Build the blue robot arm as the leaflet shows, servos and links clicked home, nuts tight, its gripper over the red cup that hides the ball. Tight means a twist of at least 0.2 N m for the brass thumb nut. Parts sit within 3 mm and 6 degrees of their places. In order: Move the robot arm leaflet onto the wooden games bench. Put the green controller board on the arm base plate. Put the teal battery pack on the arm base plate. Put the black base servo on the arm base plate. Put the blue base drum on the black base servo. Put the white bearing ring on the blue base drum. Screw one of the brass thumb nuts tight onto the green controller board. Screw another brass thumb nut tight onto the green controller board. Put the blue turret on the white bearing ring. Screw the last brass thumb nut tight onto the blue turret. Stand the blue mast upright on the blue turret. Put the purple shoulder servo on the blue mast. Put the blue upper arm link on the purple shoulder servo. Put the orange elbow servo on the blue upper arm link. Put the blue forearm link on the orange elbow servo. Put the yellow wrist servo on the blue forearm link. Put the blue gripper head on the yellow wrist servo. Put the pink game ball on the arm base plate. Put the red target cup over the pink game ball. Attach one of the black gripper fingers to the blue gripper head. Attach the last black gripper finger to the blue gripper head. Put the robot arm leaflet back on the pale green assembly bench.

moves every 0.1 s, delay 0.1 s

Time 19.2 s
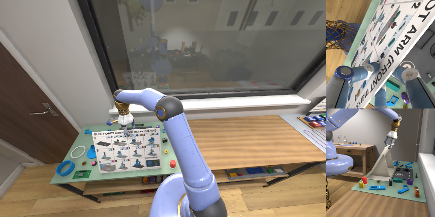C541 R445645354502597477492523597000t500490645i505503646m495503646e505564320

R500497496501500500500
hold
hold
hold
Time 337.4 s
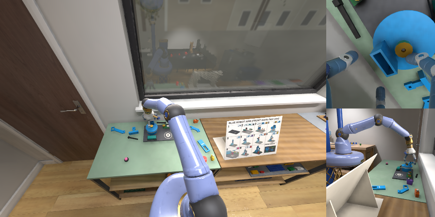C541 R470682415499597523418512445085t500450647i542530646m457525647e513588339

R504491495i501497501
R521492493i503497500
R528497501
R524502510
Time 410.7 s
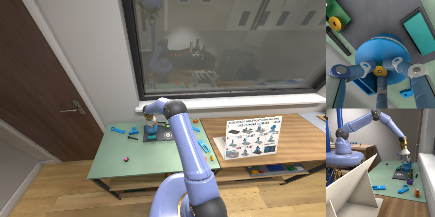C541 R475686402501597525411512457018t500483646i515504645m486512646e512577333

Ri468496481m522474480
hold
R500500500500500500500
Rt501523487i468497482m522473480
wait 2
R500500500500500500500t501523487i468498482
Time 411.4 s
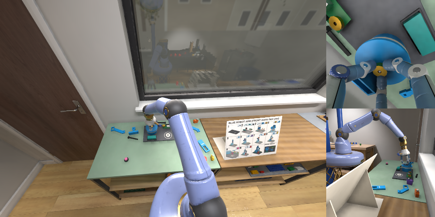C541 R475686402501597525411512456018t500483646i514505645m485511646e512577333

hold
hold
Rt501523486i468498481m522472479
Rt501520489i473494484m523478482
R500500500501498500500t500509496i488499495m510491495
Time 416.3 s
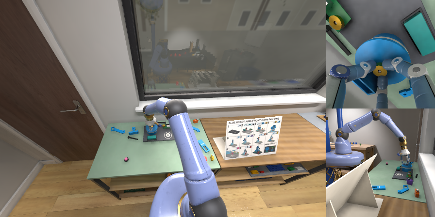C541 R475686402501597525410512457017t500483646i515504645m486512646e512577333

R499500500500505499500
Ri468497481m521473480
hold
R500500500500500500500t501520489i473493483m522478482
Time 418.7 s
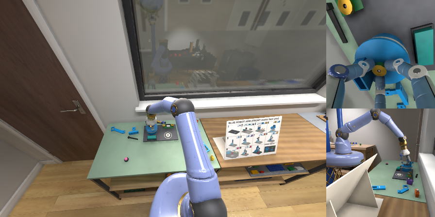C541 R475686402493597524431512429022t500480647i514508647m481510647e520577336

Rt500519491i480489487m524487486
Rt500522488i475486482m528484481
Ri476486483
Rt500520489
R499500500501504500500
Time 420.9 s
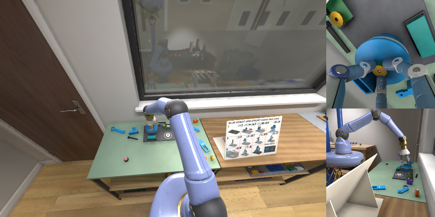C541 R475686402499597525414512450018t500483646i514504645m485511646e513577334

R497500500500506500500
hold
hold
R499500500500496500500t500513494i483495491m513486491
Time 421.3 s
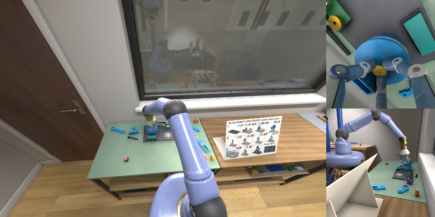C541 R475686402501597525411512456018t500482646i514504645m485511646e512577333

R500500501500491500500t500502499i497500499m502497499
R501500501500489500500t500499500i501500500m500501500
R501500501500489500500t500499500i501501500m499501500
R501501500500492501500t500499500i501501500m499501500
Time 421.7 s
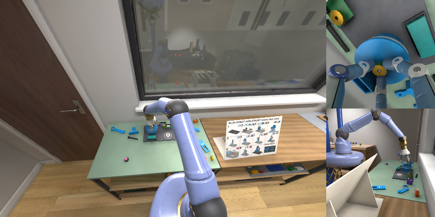C541 R475686402499597525417513446021t500480646i516504645m484511646e514577334

R501501500500495501500t500498500i501501500m498501500
R501500500500497500500t500497499i503502500m497502499
hold
Rt500499500i504502500m499501500
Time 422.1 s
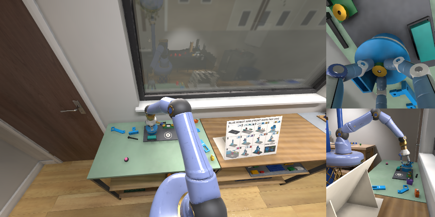C541 R475686402496597525422512439025t500478646i517506645m482513646e517577334

R500500500
R500499500
R500494500500501500500i502501501
R500488500500502500500i501500501
R500484500t500499500i501502501m499499500
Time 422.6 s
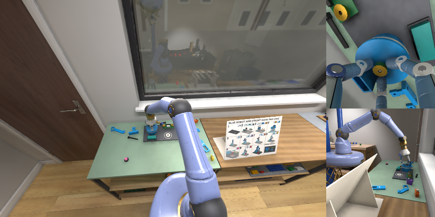C541 R475685402496597524422512439029t500477646i520507645m481514646e517576334

R500484500i500503501
R500490500i500504501m498499500
Ri501503501
hold
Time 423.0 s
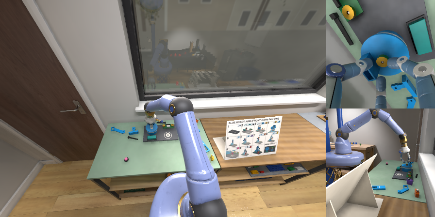C541 R475679402496597525421512440031t500476646i520510646m480512646e518573333

hold
R509494496t500501500i499500500m500499500
R520490492499501500500t500507498i491495497m508495497
R535493486498502500500t500501500i498500500m501499500
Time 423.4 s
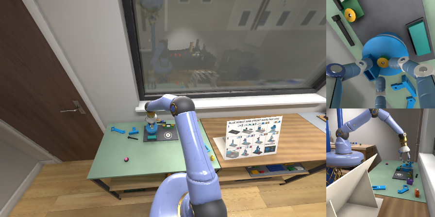C541 R478677401496597525421512440031t500477646i520511646m479512646e519572332

R545499482497502500500t500504499i495497498m505497498
R553502479497503500500t500512495i485492492m515492493
R557504477496504500500t500501500i499499500m501500500
R557505477495504500500t500505498i493496497m507496497
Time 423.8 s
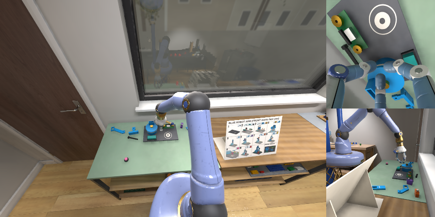C541 R498677393497598521418510443008t500487643i509505642m490506642e530564327

R557505478494504500500t500492504i510506505m491505505
R557505478494504500500
R558505477495504500500
R557504478495504500500
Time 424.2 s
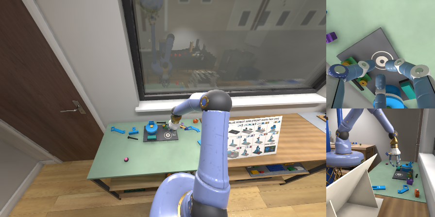C541 R523680383498599514415506448023t500480646i516510646m484509646e544559323

R557505478494504499500
R557505478495505499500
R558505477495505499500
R556504478495504500500
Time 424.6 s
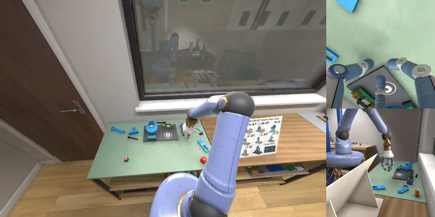C541 R549682373499600508411503454026t500479647i518511646m482510647e557557317

R553505479496503500500
R548506481497503499500
R543507483497503499500
R535508487
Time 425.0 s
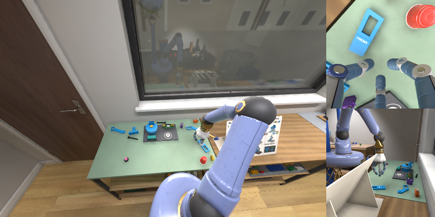C541 R571684364499600502409500458026t500479647i518511646m482510647e569558312

R527510489498501499500
R515513494
R506514498
R501509500
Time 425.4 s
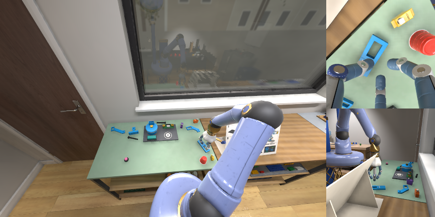C541 R581689360500600500409500459026t500479647i518511646m482510647e575561311

hold
hold
R500500500
Rt500488500
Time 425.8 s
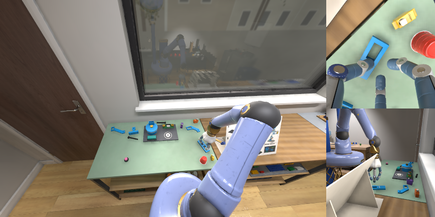C541 R581691360500600500409500459026t500479647i518511646m482510647e576563312

Rt500482501
Rt500481501
Rt500480500
Rt500483499
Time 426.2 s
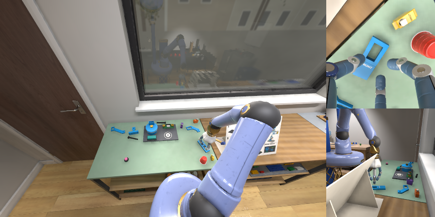C541 R581691360500600500409500459039t500460648i518511646m482510647e576563312

hold
hold
hold
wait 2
R499511499
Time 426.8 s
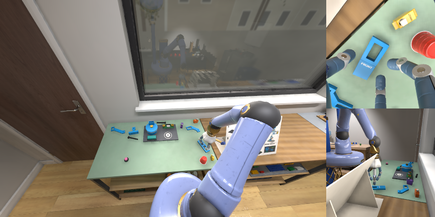C541 R581691360500600500409500459048t500446647i518511646m482510647e576563312

R499522498
R500525499
R500522499
R499518499
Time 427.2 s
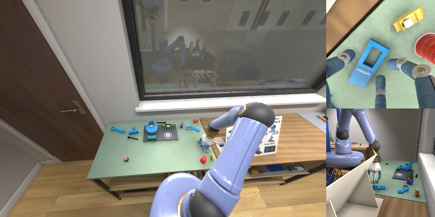C541 R581698360500600500409500459048t500446647i518511646m482510647e577567316

R499512500
R500506500
Ri500500501
Rt500501499m498501501
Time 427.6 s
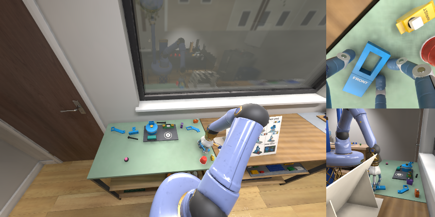C541 R580703360500600500409500459048t500445647i518511646m482510646e577570319

Ri499500502m498501502
Rt500512500i492496501m508496501
Rt500520501m508496501
Ri492496500
Rt500516499i492495500
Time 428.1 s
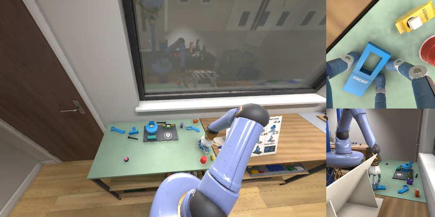C541 R580703360500600500409500459035t500455647i514508647m486508647e577570319

Rt500520497i492493499
Ri492493498
Ri495495498
hold
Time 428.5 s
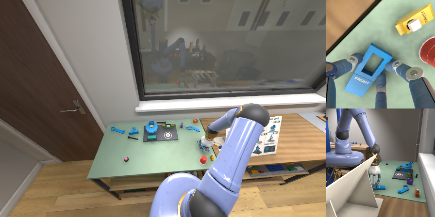C541 R581702360500600500409500459033t500459649i512510649m486510648e577570319

hold
hold
R498493500
R494480502500497499500
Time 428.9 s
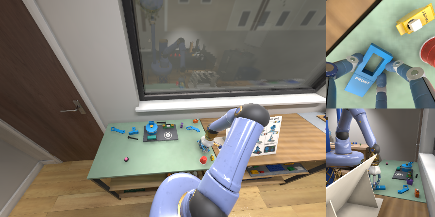C541 R580702360500600499409500459033t500460649i512511649m486511649e577570319

R480471509501488495500i495491497m505494498
R465469515502478491500t500514497
R454472521502469487500m506493499
R450477523503464484500m507493499
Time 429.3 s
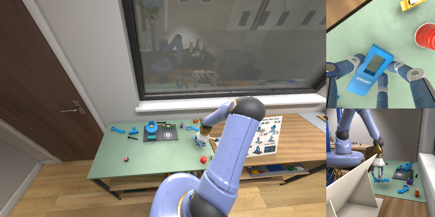C541 R570690365510599503422510439034t500462649i512513649m487513650e568562317

R450480523503464483500i495491497
R451481522504463483500i495492497m507494498
R453482520505463483500
R453482520505463483500
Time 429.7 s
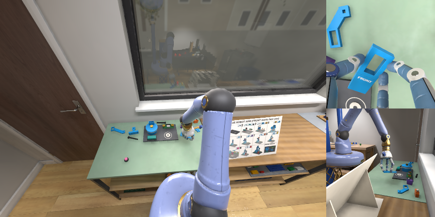C541 R549681375529594519471528409033t500462649i513514650m488513651e543555319

R454482520507464483500
R455482520509464483500
R455483519511464483500
R456484520513465482500
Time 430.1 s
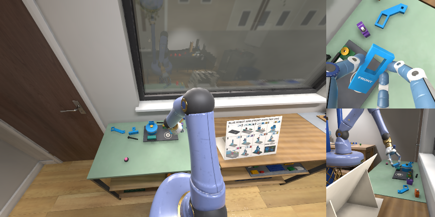C541 R529673384534582547531538413033t500463649i513514650m489514651e526553316

R458485519515467482500
R459485519518468482500
R460485519520469481500e485514511
R460485519522471480500
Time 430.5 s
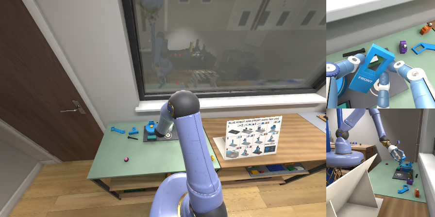C541 R510666394522559578577538449033t500463649i513514650m489514651e515555315

R460487518523475479500
R461488518524478479500
R465489518524482480500
R469491517522486481500
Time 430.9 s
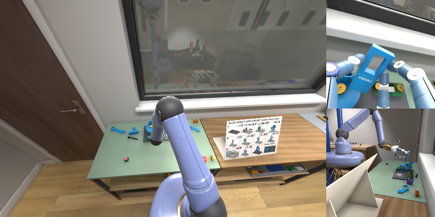C541 R491659402503525597598520492033t500463649i513514650m489514651e506564320

R472495515519490484500
R476500513516493488500
R487507508510497493500
R497512504504499497500
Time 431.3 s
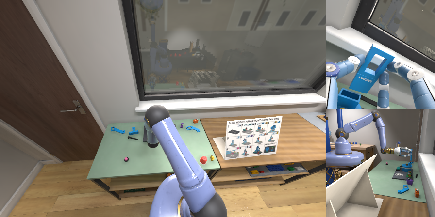C541 R478657408492500600600498508033t500463649i513514650m489514651e493579325

R501509501
hold
hold
hold
Rt500515496i489486492m505488495
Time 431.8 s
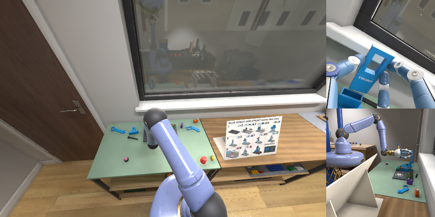C541 R478660408491499600600497509033t500463649i513514650m489514651e492582326

Rt500523493i488485492
Rt500527491i489486493
Ri491486494
Rt500527491i492485494
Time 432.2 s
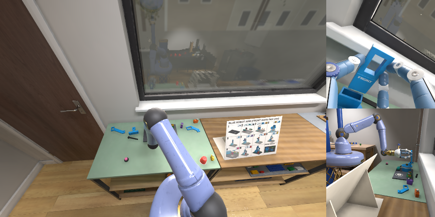C541 R478660408491499600600497509032t500463649i510514649m488513651e492582326

Rt500527490i493484494
hold
hold
hold
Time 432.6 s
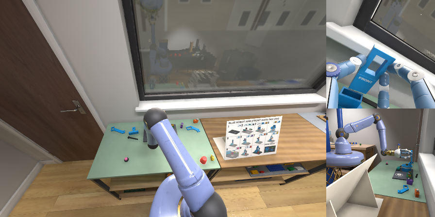C541 R478660408491499600600497509032t500465648i510515649m488515651e492582326

R498501499496502499500
R496502498493504499500e503490496
R495501498493504499500
R497501499495503500500
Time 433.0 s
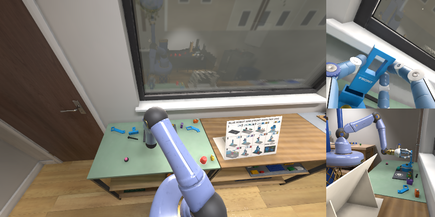C541 R477660408495505600600496505032t500465648i510515649m488515651e493580325

R498500500497502500500
R499500500
hold
hold
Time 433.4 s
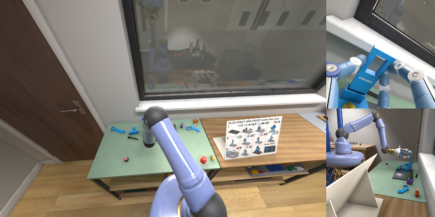C541 R477661408498509600600496503032t500465648i510515649m488515651e493578324

hold
R500501499
hold
R500500500500501500500
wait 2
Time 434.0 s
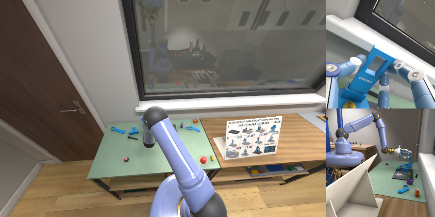C541 R477661408498509600600496502032t500465648i510515649m488515651e493578324

R500500500
R500502500
R500504500
R500505500
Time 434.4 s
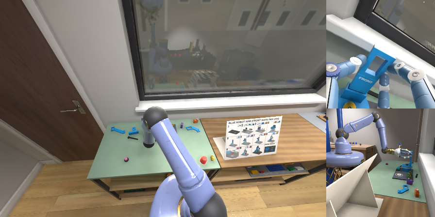C541 R476662408498509600600496502032t500465648i510515649m488515651e492579324

R500505500
R500506499
R501506499
R501505500
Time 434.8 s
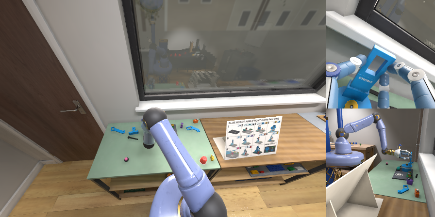C541 R476664408498509600600496502032t500465648i510515649m488515651e492581325

R500505500
R500505500
R500505500
R500506500
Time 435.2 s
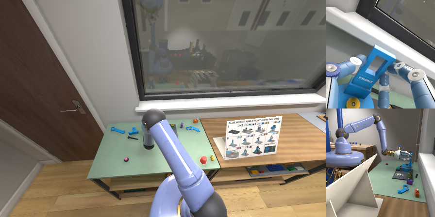C541 R476667408498509600600496502032t500465648i510516649m488515651e491584326

R500506500
R501505500
R501505499
R500505499
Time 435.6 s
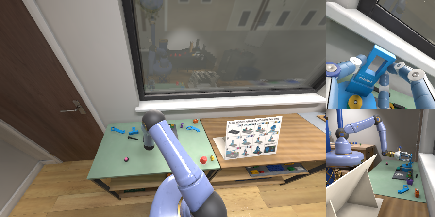C541 R476669408498509600600496502032t500465648i510516649m488515651e490585327

R500505500
hold
hold
Rt500504498i506502500m494504500
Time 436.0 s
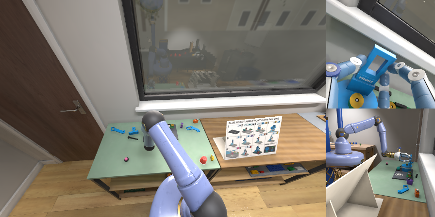C541 R476670408498509600600496502032t500465648i511516649m489515650e490587327

Rt500506496i508505499m491505500
Rt500508495i508504499m490504500
R501501500t500510495i509503499m489504501
Rt500511496i510502501m499500501
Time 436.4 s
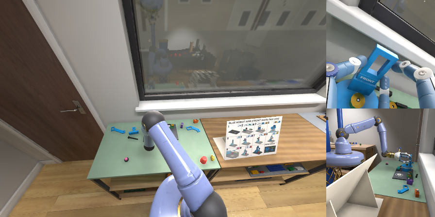C541 R476671408498509600600496502043t500467645i518521648m480520650e490587327

Rt500511497i507500502m504498500
Rt500512499i501497503
Rt500512500i493495502m505497500
Rt500511500i492496501m507496499
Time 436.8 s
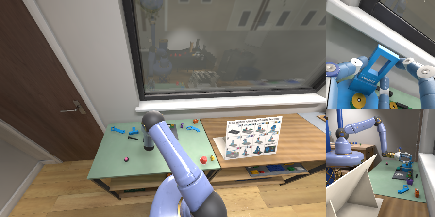C541 R476671408498509600600496502045t500469646i524522650m481520651e490587327

Rt500510500i489495500m509494499
Rt500509499i490495499m510492498
Rt500508497m509491497
Rt500493498i507504501m495501500
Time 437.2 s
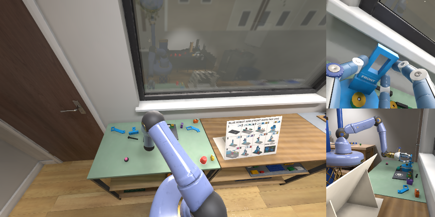C541 R476671408498509600600496502038t500468649i516521651m486519652e490587327

Rt500488497i512503500m490501499
Rt500487496i511501499m490500499
Rt500488498i511504499m489504500
Rt500499501i509502498m491503499
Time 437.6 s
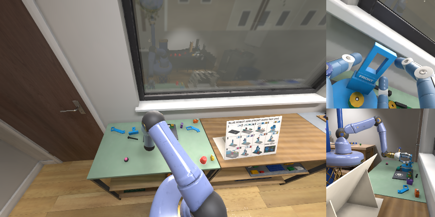C541 R477671408498509600600496502056t500455645i525522651m477518651e490587327

Rt500505502i508500498m491502498
Rt500507501i506498497m491501497
Rt500505500i503498497m494500497
Ri502498498
